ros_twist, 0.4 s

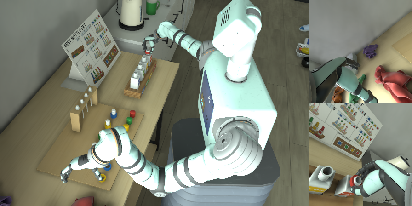R 241 -778 925, 4 2 -100, 72 -69 1, 25, tips 13 20 105, 21 58 106, 5 57 105. L 454 214 1104, 0 0 -100, -100 0 0, 81, tips 13 10 103, 18 -89 104, 3 -89 105. Base. Camera 318 801 1926, -7 -75 -66, -100 2 7

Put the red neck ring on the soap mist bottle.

right_twist: {linear: {x: 0.000, y: 0.000, z: -0.024}, angular: {x: 0.00, y: 0.00, z: 0.00}}
right_gripper: {position: 0.010}
right_thumb: {thumb_x: 0.000, thumb_y: 0.000, thumb_z: 0.000}
right_index: {index_x: 0.000, index_y: 0.000, index_z: 0.000}
right_middle: {middle_x: 0.000, middle_y: 0.000, middle_z: 0.000}
left_twist: {linear: {x: 0.000, y: 0.000, z: 0.000}, angular: {x: 0.00, y: 0.00, z: 0.00}}
left_gripper: {position: 0.081}
left_thumb: {thumb_x: 0.000, thumb_y: 0.000, thumb_z: 0.000}
left_index: {index_x: 0.000, index_y: 0.000, index_z: 0.000}
left_middle: {middle_x: 0.000, middle_y: 0.000, middle_z: 0.000}
cmd_vel: {linear: {x: 0.000, y: 0.000}, angular: {z: 0.000}}
